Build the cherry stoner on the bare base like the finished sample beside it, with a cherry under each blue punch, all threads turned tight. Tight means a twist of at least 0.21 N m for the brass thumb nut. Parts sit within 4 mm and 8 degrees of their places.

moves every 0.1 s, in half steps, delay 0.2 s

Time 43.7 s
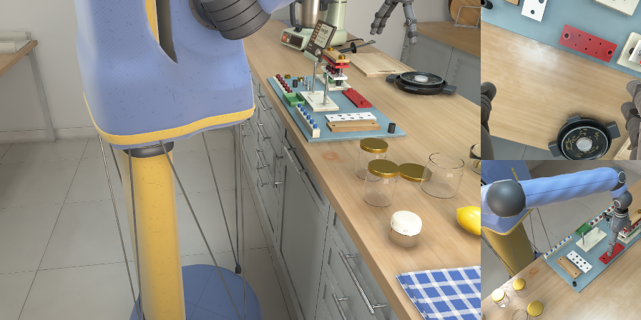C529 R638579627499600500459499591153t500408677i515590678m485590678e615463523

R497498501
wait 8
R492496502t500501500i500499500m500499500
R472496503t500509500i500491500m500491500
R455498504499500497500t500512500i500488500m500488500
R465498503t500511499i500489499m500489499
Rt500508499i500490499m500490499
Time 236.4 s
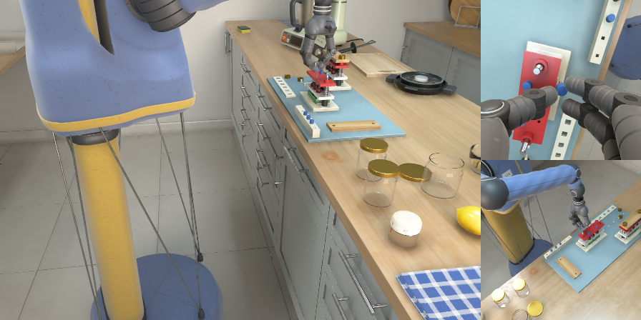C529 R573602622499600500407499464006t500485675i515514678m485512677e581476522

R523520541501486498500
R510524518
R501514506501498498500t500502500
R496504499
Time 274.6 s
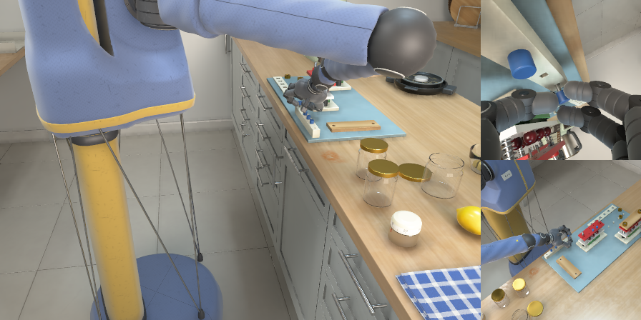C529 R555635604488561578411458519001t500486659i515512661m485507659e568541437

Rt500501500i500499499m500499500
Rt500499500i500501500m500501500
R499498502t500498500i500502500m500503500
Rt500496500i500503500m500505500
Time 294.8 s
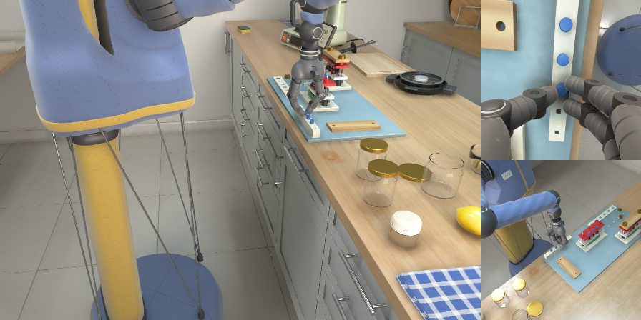C529 R557633586500600500401500484006t500485676i515514678m485513677e587496497

R496454502e489470488
R498444506500498500500e486462488
R509442530500488500500
R522442558498474499500
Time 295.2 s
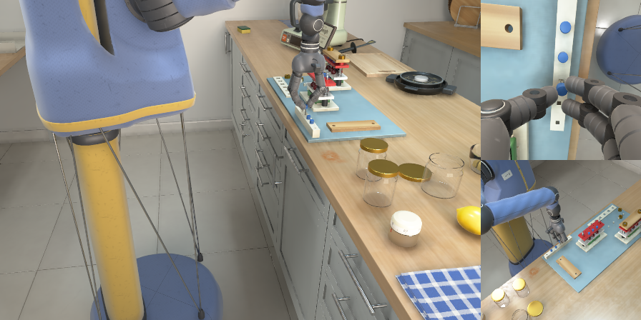C529 R557625586500600500401500483006t500485676i515514678m485512677e585489495

R536440583498462499500i500496499
R541440598500456500500e490460570
R544442605500454500500t500503499m500499500
R542446604500454500500
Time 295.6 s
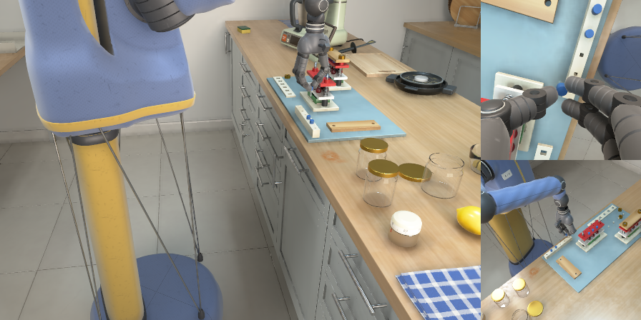C529 R564612603500600500409500458006t500485676i515514678m485512677e583481507

R535464585500460500500
R526480562501470498500i500495498
R513494535501484498500t500503499
R501504510
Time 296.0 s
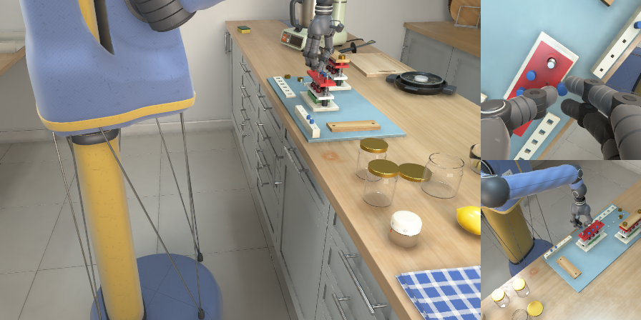C529 R572604620499600499424499435005t500485676i515514678m485511677e581476520

R497506501501500498500
hold
hold
hold
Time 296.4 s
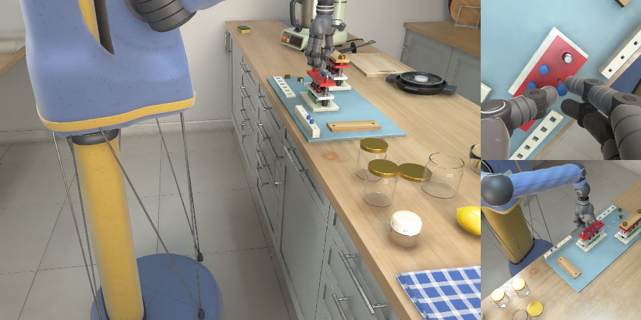C529 R573605623500600500427500432005t500485676i515513678m485511677e581476524

R496506502e501502503
R497514501
R497514501
R499512502
R498512503
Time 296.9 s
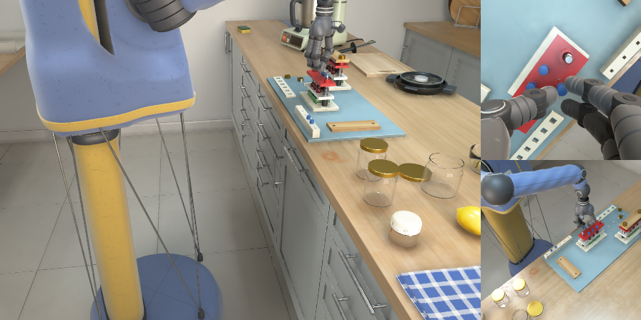C529 R573607623500600499427500432005t500485676i515513678m485511677e581476525

R498514503
R498516503
R499516502
R497510501
